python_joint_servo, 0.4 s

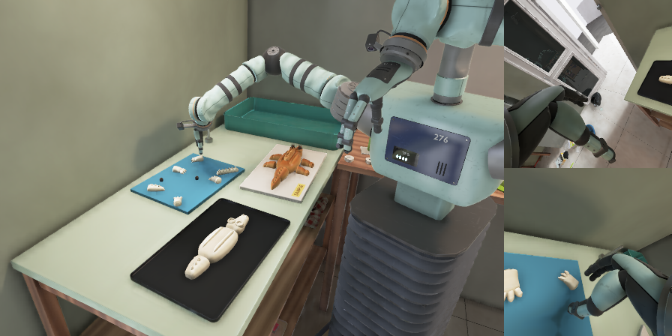R joints 91 110 -116 90 102 -93 149, 298 -691 941, -1 1 -100, -49 -87 -1, 52, tips 13 7 104, 18 72 105, 3 72 105. L joints 141 51 -90 96 130 -98 104, 467 25 1266, 0 0 -100, -100 0 0, 81, tips 13 10 103, 18 -89 104, 3 -90 105. Torso joints 244. Base. Camera 936 278 1474, -60 -65 -47, -74 67 2
right.servo_j([1.596, 1.924, -2.017, 1.574, 1.788, -1.619, 2.605])
right.gripper.move(0.052)
right.move_thumb(0.013, 0.007, 0.104)
right.move_index(0.018, 0.072, 0.105)
right.move_middle(0.003, 0.072, 0.105)
left.servo_j([2.462, 0.888, -1.576, 1.669, 2.275, -1.705, 1.811])
left.gripper.move(0.081)
left.move_thumb(0.013, 0.010, 0.103)
left.move_index(0.018, -0.089, 0.104)
left.move_middle(0.003, -0.090, 0.105)
torso.move(0.244)
base.move(0.000, 0.000, 0.000)

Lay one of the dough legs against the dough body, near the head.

right.servo_j([1.536, 1.895, -2.041, 1.462, 1.777, -1.510, 2.540])
right.move_thumb(0.013, 0.007, 0.105)
left.servo_j([2.463, 0.889, -1.576, 1.670, 2.275, -1.705, 1.811])
